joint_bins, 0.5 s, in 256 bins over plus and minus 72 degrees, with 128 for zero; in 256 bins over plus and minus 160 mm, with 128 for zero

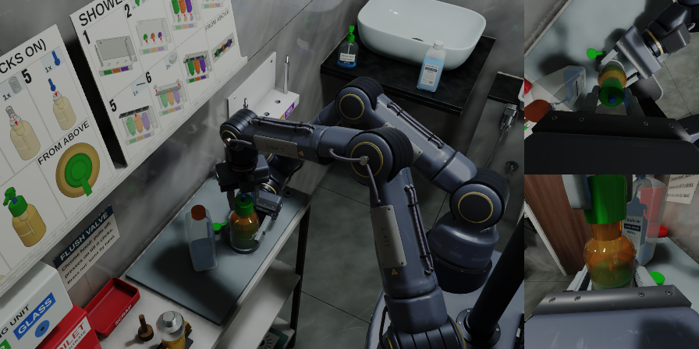R joints 2 69 -8 75 68 76 37, 539 4 56, -8 98 -20, 100 8 0, 71. L joints -52 61 -53 68 27 73 143, 540 -2 162, 0 -1 -100, -69 -72 1, 44. Torso joints 542. Base. Camera 100 729 1098, 34 -63 -70, -88 -48 1

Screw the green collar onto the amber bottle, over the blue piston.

128 128 128 128 128 128 128 158 127 130 128 129 128 126 129 94 128 128 128 128
